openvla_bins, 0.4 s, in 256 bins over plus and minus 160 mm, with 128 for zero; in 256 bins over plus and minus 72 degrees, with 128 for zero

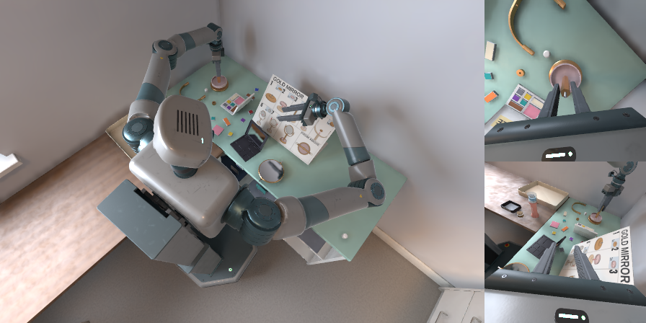R 191 -222 1066, -71 -5 71, 42 -83 36, 45. L -146 -550 1400, 0 45 89, -6 -89 45, 29. Base. Camera 1110, 0 -45 -89

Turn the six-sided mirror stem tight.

128 128 128 128 128 128 90 127 128 128 128 129 130 57 128 128 128
